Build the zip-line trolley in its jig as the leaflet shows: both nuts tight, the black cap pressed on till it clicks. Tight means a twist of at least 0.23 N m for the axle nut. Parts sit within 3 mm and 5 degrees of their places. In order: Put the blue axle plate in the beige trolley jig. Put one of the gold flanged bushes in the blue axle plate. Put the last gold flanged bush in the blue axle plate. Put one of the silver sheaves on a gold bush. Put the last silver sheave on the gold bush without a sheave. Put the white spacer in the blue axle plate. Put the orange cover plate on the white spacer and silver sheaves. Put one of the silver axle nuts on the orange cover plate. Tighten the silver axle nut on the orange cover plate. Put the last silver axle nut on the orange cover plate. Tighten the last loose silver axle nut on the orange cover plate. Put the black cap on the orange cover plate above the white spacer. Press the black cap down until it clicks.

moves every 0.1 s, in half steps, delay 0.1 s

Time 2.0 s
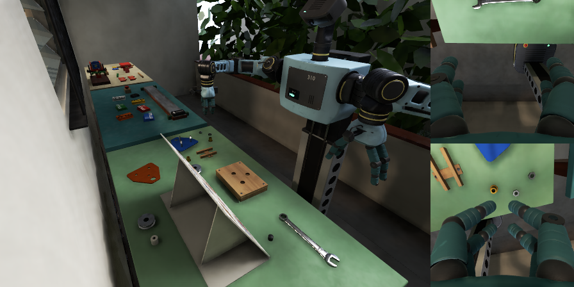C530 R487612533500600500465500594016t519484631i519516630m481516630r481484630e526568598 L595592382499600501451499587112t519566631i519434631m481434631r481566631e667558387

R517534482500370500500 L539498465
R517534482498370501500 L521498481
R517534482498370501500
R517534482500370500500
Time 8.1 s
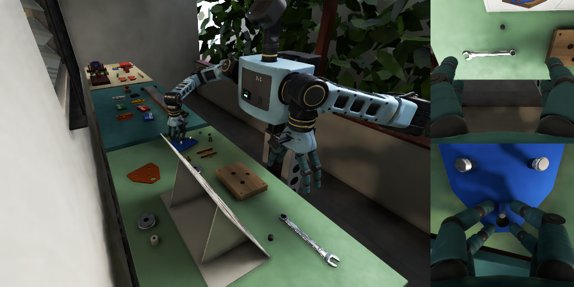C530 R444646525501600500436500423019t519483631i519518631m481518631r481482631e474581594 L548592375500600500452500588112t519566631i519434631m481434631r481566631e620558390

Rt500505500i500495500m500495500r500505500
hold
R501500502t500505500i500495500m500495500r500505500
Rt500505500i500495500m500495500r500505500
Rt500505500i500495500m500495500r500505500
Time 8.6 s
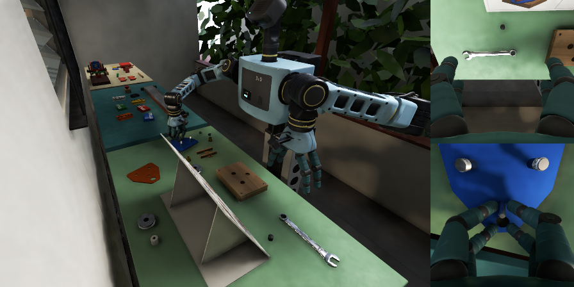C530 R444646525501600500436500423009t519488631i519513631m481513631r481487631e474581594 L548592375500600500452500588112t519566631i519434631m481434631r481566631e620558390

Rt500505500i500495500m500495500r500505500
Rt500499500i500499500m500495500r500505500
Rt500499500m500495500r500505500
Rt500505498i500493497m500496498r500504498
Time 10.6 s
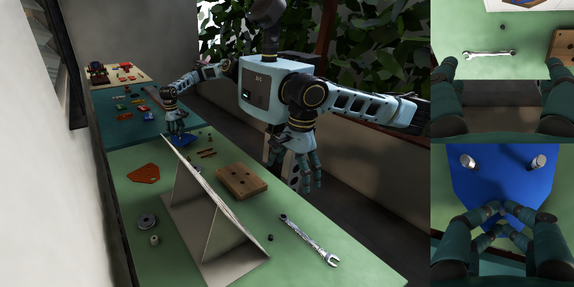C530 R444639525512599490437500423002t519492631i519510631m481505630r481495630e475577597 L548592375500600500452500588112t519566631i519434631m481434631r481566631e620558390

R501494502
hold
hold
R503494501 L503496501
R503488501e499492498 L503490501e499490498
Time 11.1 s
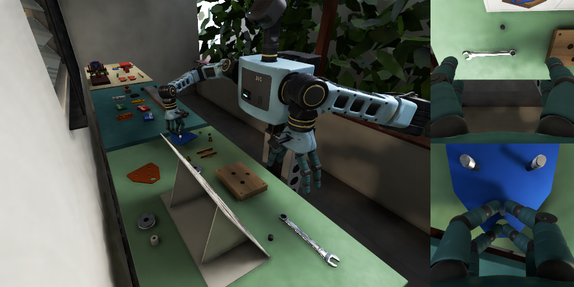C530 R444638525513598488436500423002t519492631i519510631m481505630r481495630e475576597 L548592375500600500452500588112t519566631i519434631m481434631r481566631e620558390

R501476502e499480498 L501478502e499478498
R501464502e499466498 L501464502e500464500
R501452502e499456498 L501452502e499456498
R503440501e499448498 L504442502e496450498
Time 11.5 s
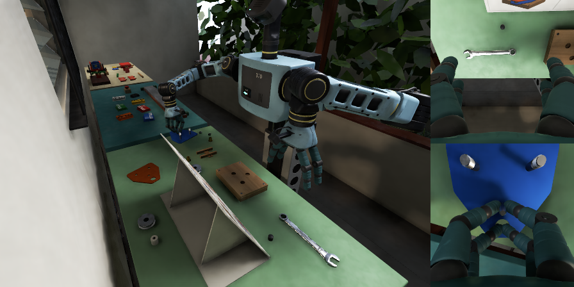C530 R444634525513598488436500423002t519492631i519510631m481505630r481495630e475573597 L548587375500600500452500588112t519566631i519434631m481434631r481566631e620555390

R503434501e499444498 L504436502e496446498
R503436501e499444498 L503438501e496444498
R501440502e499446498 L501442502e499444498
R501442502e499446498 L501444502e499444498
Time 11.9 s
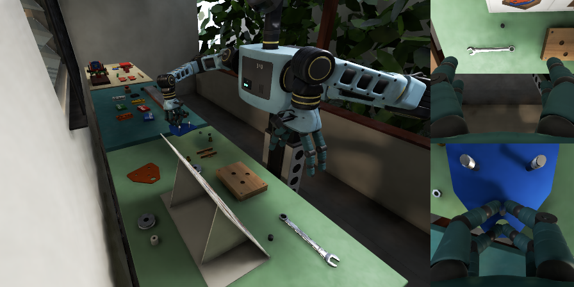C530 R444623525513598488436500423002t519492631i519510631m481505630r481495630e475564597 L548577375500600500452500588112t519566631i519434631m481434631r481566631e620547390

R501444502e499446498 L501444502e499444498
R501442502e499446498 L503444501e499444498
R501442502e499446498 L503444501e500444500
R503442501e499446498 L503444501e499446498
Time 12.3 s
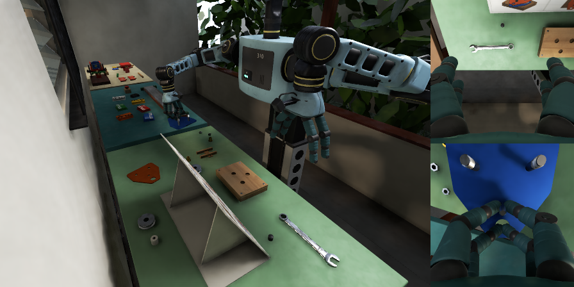C530 R444614525513598488436500423002t519492631i519510631m481505630r481495630e475555597 L548567375500600500452500588112t519566631i519434631m481434631r481566631e620537390

R503442501e499444498 L501444502e499446498
R503444501e499444498 L501444502e500444500
R501442502e499444498 L502444503e500444500
R501444502e499446498 L504446502e500444500
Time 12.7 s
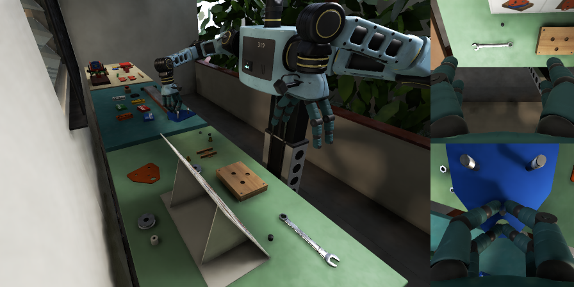C530 R444604525513598488436500423002t519492631i519510631m481505630r481495630e475545597 L548558375500600500452500588112t519566631i519434631m481434631r481566631e620528390

R501444502e499446498 L503446501e500444500
R503444501e499446498 L503446501e500444500
R503442501e499446498 L503444501e499444498
R503444501e499446498 L501446502e500444500
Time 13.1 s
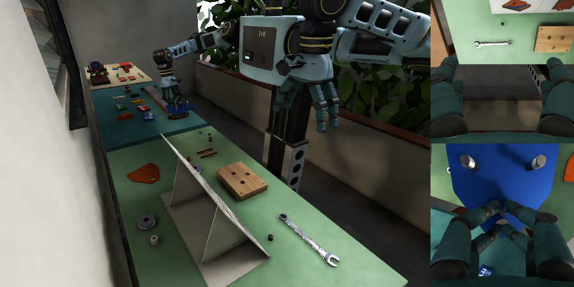C530 R444595525513598488436500423002t519492631i519510631m481505630r481495630e475536597 L548549375500600500452500588112t519566631i519434631m481434631r481566631e620518390

R502450503e499448498 L501452502e501446502
R502462503e499456498 L502462503e501452502
R501474502e499470498 L504476502e501468502
hold
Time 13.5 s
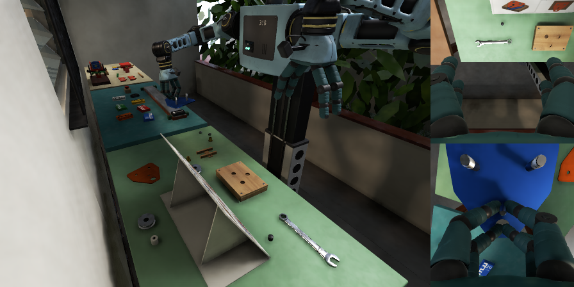C530 R444588525513598489436500423002t519492631i519510631m481505630r481495630e475527597 L548541375500600500452500588112t519566631i519434631m481434631r481566631e620509390

L503494501
R503496501
hold
hold
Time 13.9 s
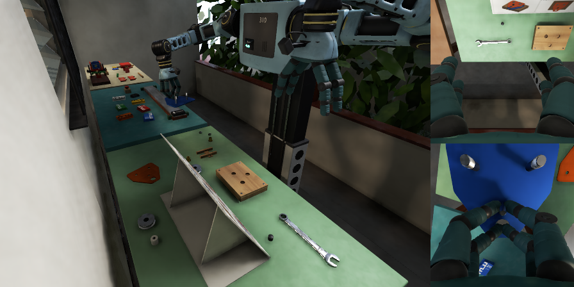C530 R444587525513598488436500423002t519492631i519510631m481505630r481495630e475525597 L548540375500600500452500588112t519566631i519434631m481434631r481566631e620507390

hold
B500508500
B500520501
B500530501
B500530501
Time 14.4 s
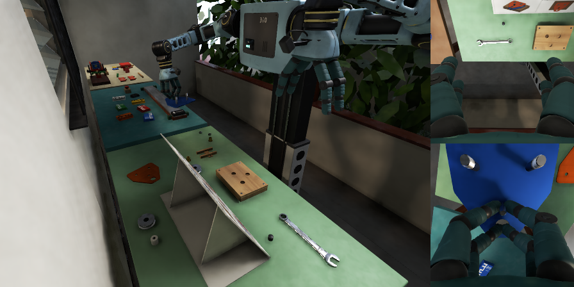C530 R445587523514598488436499423002t519492631i519510631m481505630r481495630e477525594 L549540374501600499452501587112t519566631i519434631m481434631r481566631e622507387

B500521501
hold
hold
hold
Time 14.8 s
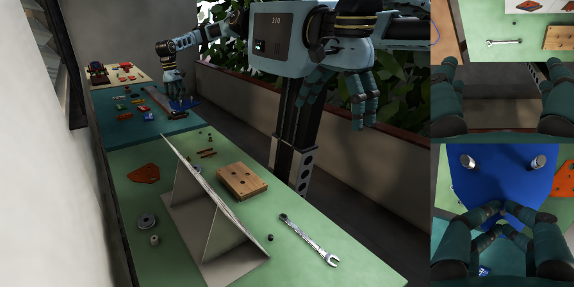C530 R451586510513599489437500423002t519492631i519510631m481505630r481495630e481525585 L557542361500600501451499587112t519566631i519434631m481434631r481566631e627507379

hold
hold
hold
hold
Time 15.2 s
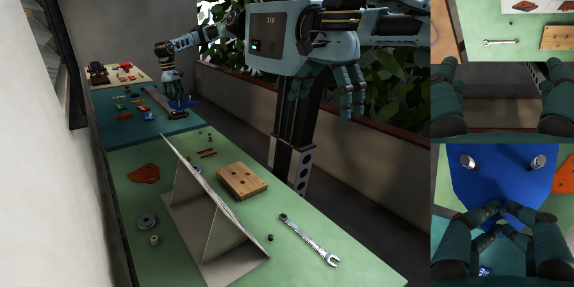C530 R449587515514598488437499423002t519492631i519510631m481505630r481495630e481525586 L554540366500600500451501587112t519566631i519434631m481434631r481566631e627507379

hold
hold
hold
hold
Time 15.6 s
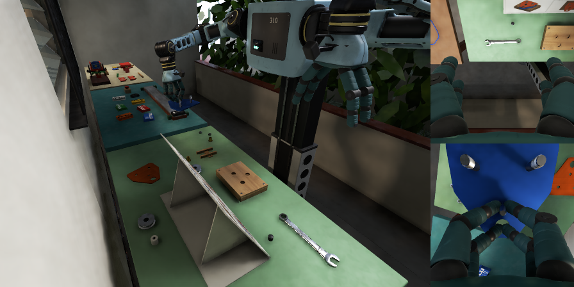C530 R450587513513598489437500423002t519492631i519510631m481505630r481495630e481525586 L555541364500600500451500587112t519566631i519434631m481434631r481566631e627507379

hold
hold
R517504489500508500500
R531512478500518500500
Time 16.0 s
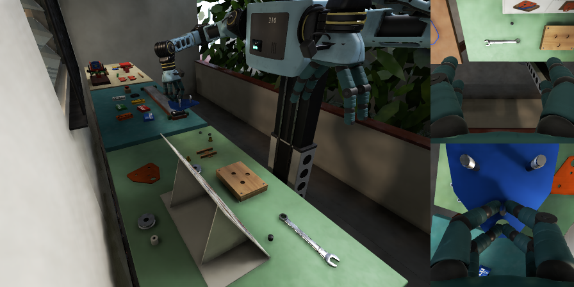C530 R450587514514598488437500423002t519492631i519510631m481505630r481495630e481525586 L555540364500600500451500587112t519566631i519434631m481434631r481566631e627507379

R551524465499532498500
R565532453499542498500
R577540443497550499500
R585542436498554501500
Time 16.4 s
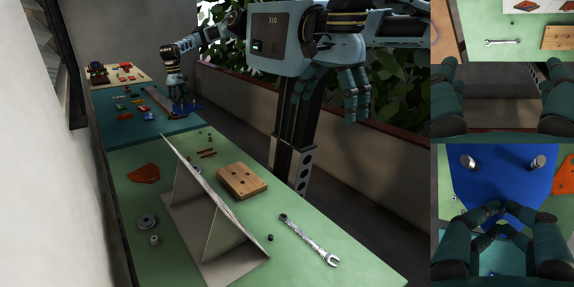C530 R456591508512598487425500433002t519492631i519510631m481505630r481495630e481528585 L555540364500600500451500587112t519566631i519434631m481434631r481566631e627507379

R590544433497556499500
R592544432497556499500
R590544430497556499500
R592544432499556498500
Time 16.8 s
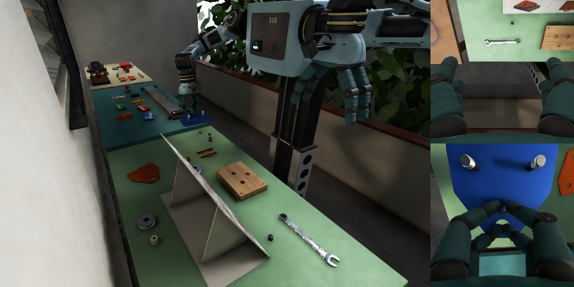C530 R470599497506599484408500460002t519492631i519510631m481505630r481495630e481537580 L555540364500600500451500587112t519566631i519434631m481434631r481566631e627507379

R592542432497558499500
R592544432497558499500
R590544433497558499500
R590544433497558499500
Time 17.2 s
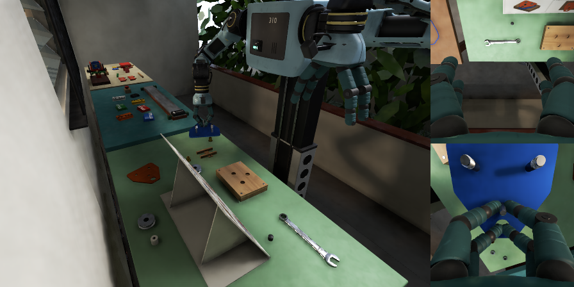C530 R485607485501599483400500493002t519492631i519510631m481505630r481495630e484552570 L555540364500600500451500587112t519566631i519434631m481434631r481566631e627507379

R590544433497558499500e562584422
R590544433498558501500e557572418
R593544433500556500500e541554412
R590544433498556501500e520536406
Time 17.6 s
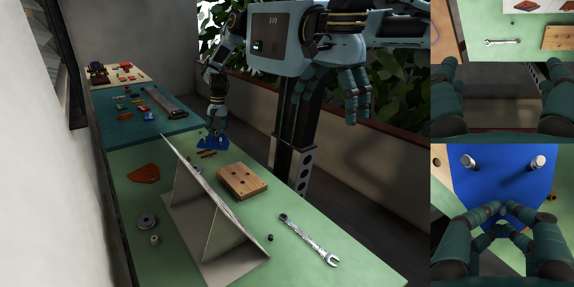C530 R500615472495599483404500527002t519492631i519509631m481505630r481495630e493567557 L555540364500600500451500587112t519566631i519434631m481434631r481566631e627507379

R590544433497556499500e502520396
R588546434497556499500e495508389
R588546434497558499500e501502383
R586544438497556499500e518500384
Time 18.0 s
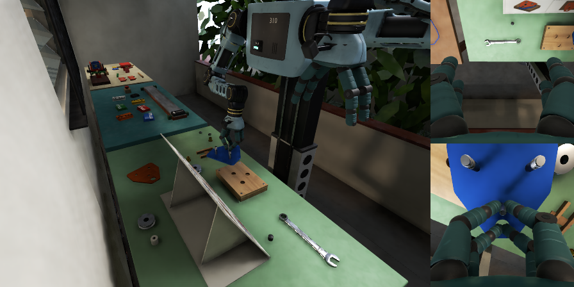C530 R515623460490599486418499557002t519492631i519509631m481505630r481495630e495572540 L555540364500600500451500587112t519566631i519434631m481434631r481566631e627507379

R581540441497552499500e532500394
R572536446499548498500e540500407
R558528458499538498500e536496422
R543520470499528498500e523492440
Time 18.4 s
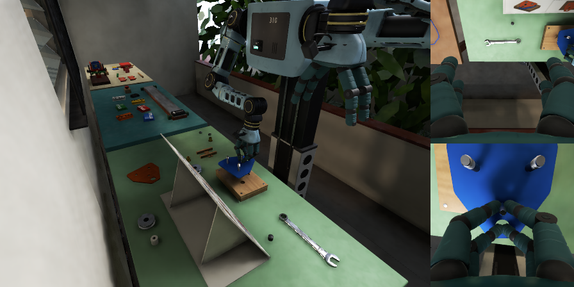C530 R528631449486598490440499580002t519492631i519509631m481505630r481495630e499572521 L555540364500600500451500587112t519566631i519434631m481434631r481566631e627507379

R525510484497516499500e512492464
Re507496481
hold
R502498503500500500500
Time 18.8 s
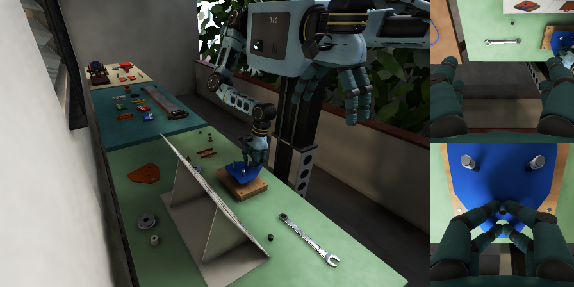C530 R534634445485598492450500587002t519492631i519509631m481505630r481495630e502571514 L555540364500600500451500587112t519566631i519434631m481434631r481566631e627507379

hold
hold
R499500503498500504500
R499504506498500508500e497498492
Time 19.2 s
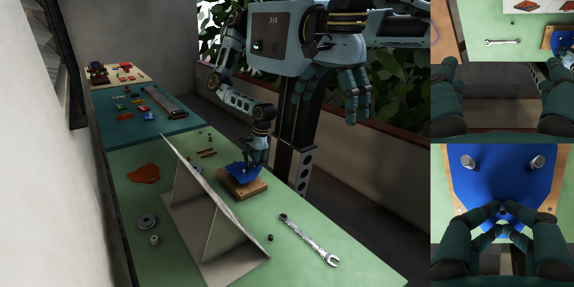C530 R534634445485599492450500587002t519492631i519509631m481505630r481495630e502571514 L555540364500600500451500587112t519566631i519434631m481434631r481566631e627507379

R500508507497498509500
R500510507e491492487
R500510504e491490487
R500510504e490490485
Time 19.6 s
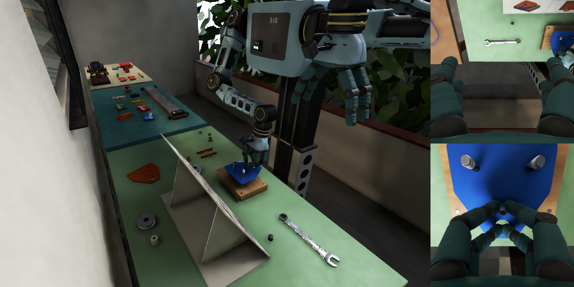C530 R534635445481598491450499586002t519492631i519509631m481505630r481495630e501570513 L555540364500600500451500587112t519566631i519434631m481434631r481566631e627507379

R499510503e493492485
R500512504e493492485
R501510502e493492485
R501508502e493492485
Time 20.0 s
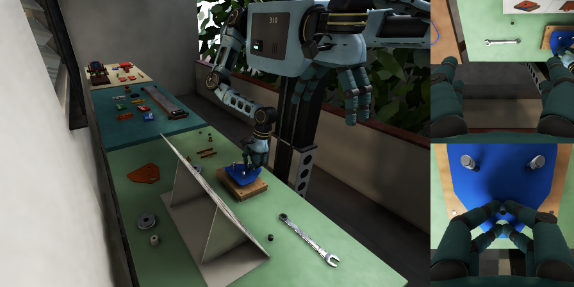C530 R534637445481598490450498586002t519492631i519509631m481505630r481495630e499569511 L555540364500600500451500587112t519566631i519434631m481434631r481566631e627507379

R502508503e496492486
R499508503e496490486
R500508504e496490486
R499508503e495490484
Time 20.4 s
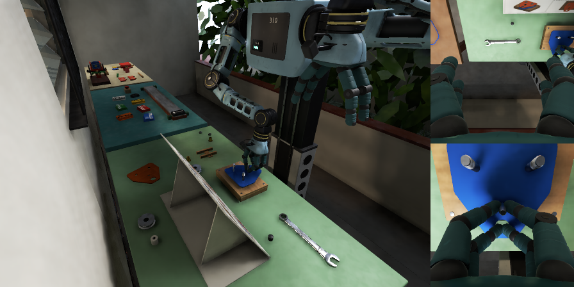C530 R534639445481598490450499586002t519492631i519509631m481505630r481495630e498567509 L555540364500600500451500587112t519566631i519434631m481434631r481566631e627507379

R499508503502500496500e490488485
R498504501507500486500e484486486
R500498500513500475500
R498492501517500470500
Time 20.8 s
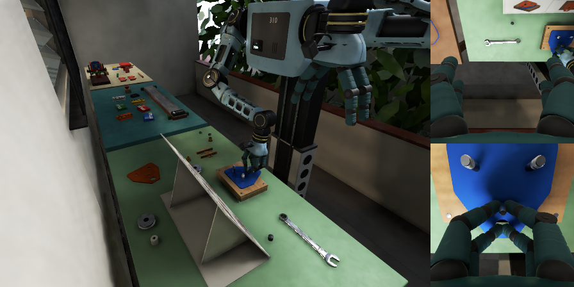C530 R534641445483598492450498586002t519492631i519510631m481505630r481495630e496565507 L555540364500600500451500587112t519566631i519434631m481434631r481566631e627507379

R498492501515500471500
hold
hold
hold
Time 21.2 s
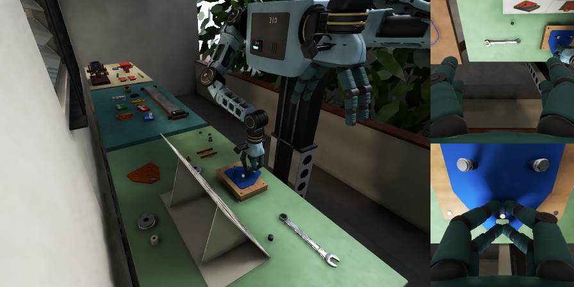C530 R533640445499600500449499586002t519492631i519510631m481505630r481495630e494564507 L555540364500600500451500587112t519566631i519434631m481434631r481566631e627507379

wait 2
Rt500512495i500480490m500485492r500515492
Rt500505498i500492497m500494497r500506497
Rt500499500i500501500m500501500r500499500
Rt500497500i500503500m500503500r500497500
Rt500495500i500505500m500505500r500495500
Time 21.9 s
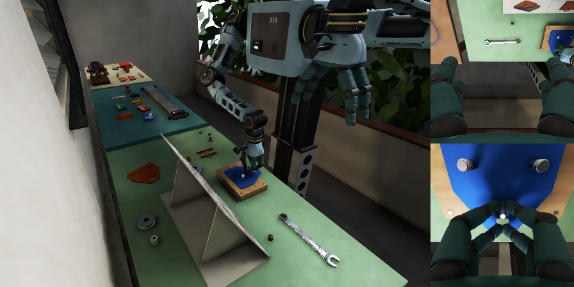C530 R533640445500600500450499586004t519491631i519511632m481506630r481494630e494564507 L555540364500600500451500587112t519566631i519434631m481434631r481566631e627507379

Rt500493499i500506499m500507500r500493500
Rt500495500m500507501r500493501
Ri500502500
Rm500503501r500497501
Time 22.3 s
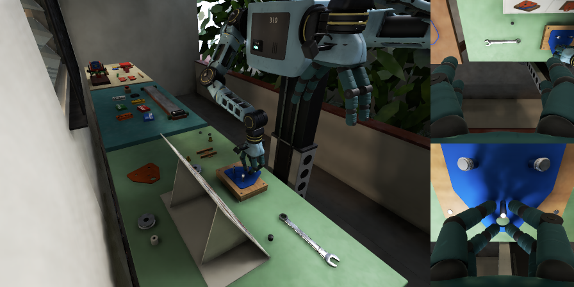C530 R534640445500600500449499586016t519484631i519516631m481513630r481487630e494564507 L555540364500600500451500587112t519566631i519434631m481434631r481566631e627507379

Ri500499500
R501498502
R501484502m500501500r500499500
R499466503500502500500
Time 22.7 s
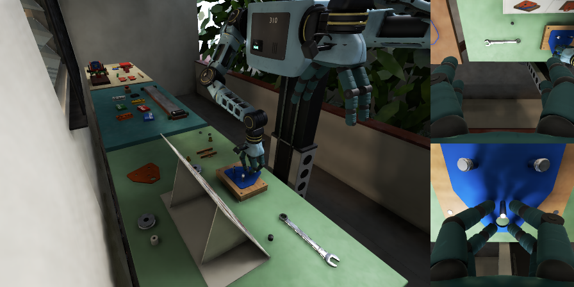C530 R534640445500600500449499586017t519484631i519517631m481515631r481485631e494564507 L555540364500600500451500587112t519566631i519434631m481434631r481566631e627507379

R494440506500508500500
R488422508500518500500
R464422518500546500500
R439434527502574499500
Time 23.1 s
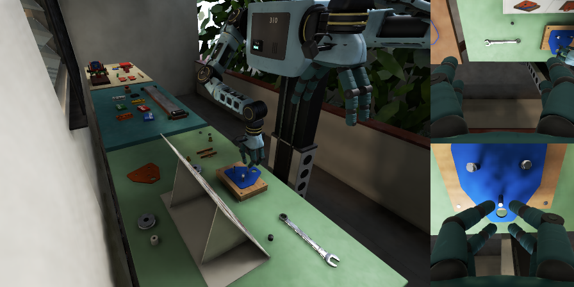C530 R532630446500600500455500589017t519484631i519516631m481516631r481484631e491562508 L555540364500600500451500587112t519566631i519434631m481434631r481566631e627507379

R417454537502596499500
R406472542502606499500
R398486544500610500500
R396494545501612502500
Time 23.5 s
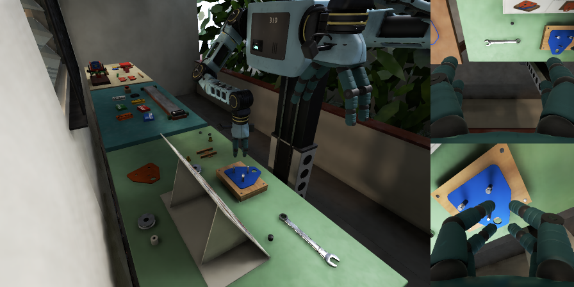C530 R519622451501600500508500600017t519484631i519516631m481516631r481484631e484562518 L555540364500600500451500587112t519566631i519434631m481434631r481566631e627507379

R396498545501612502500e493510578
R396500545501610502500
R396502545501610502500
R396504545500608500500
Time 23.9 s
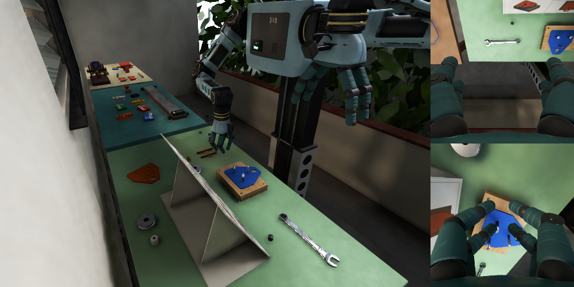C530 R501622459501600500567499574017t519484631i519516631m481516631r481484631e483564532 L555540364500600500451500587112t519566631i519434631m481434631r481566631e627507379

R396506545500608500500
R396508545500608500500
R396510545501610502500
R399514546501610502500
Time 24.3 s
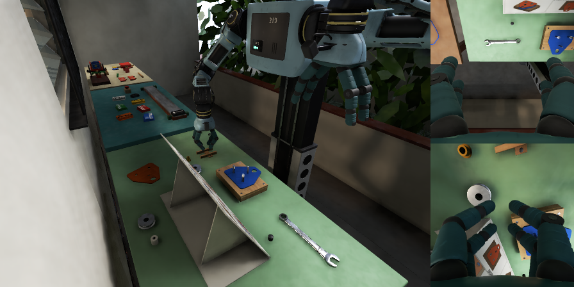C530 R484623466501600500598499519017t519484631i519516631m481516631r481484631e483564542 L555540364500600500451500587112t519566631i519434631m481434631r481566631e627507379

R402522544501608502500
R406528542501606502500
R420538538500596500500
R434542531498586501500
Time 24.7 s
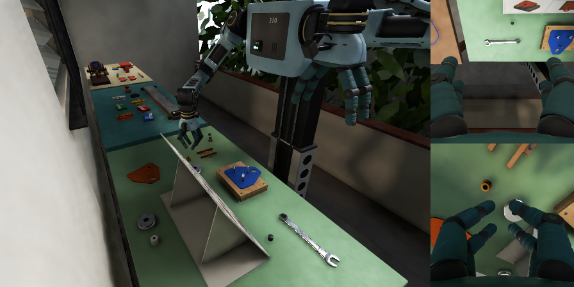C530 R467627473501600500590499457017t519484631i519516631m481516631r481484631e484564547 L555540364500600500451500587112t519566631i519434631m481434631r481566631e627507379

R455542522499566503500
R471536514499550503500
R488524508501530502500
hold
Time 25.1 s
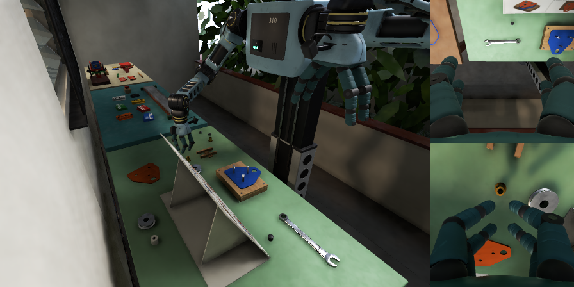C530 R459634477501600500567499426017t519484631i519516631m481516631r481484631e487566547 L555540364500600500451500587112t519566631i519434631m481434631r481566631e627507379

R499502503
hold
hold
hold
